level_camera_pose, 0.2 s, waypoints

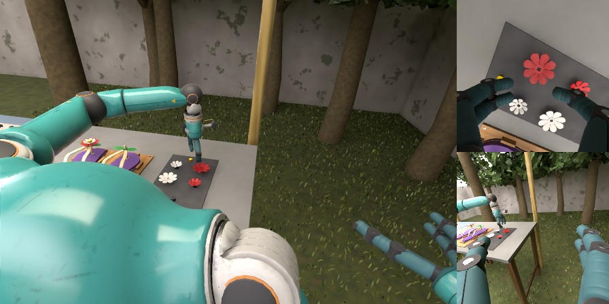R 302 295 289, -20 7 98, 98 8 19, 126, tips 0 -75 146, 12 74 147, -12 74 147. L -93 481 793, 5 100 6, 27 5 -96, 53, tips 0 36 133, 12 -34 134, -12 -34 134. Base. Camera 551, 3 50 86, 100 -6 0
R575574322480507598598508519126t500500500i500500500m500500500 L477620448505600506527505404053t500500500i500500500m500500500 B500500500

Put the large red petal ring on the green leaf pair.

L480624448501600501528500404053t500500501i500499500
